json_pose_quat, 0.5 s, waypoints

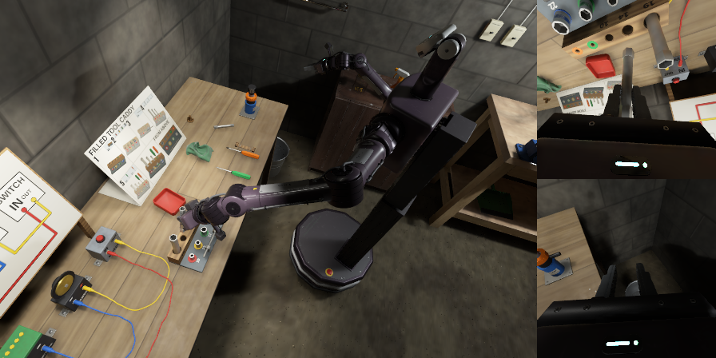R 643 -279 220, 83 3 -56, 3 -100 -1, 30. L 421 762 203, 63 12 -77, 0 99 16, 17. Base. Camera -28 1031 1100, 31 -52 -79, -76 -64 13
{"right": {"position": [0.643, -0.279, 0.220], "rotation": [0.009, -0.884, -0.010, -0.467], "gripper": 0.030}, "left": {"position": [0.421, 0.762, 0.203], "rotation": [0.331, 0.027, 0.940, 0.075], "gripper": 0.017}, "base": [0.000, 0.000, 0.000]}

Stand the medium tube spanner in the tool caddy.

{"left": {"position": [0.418, 0.778, 0.160], "rotation": [0.344, -0.072, 0.936, 0.030], "gripper": 0.000}}
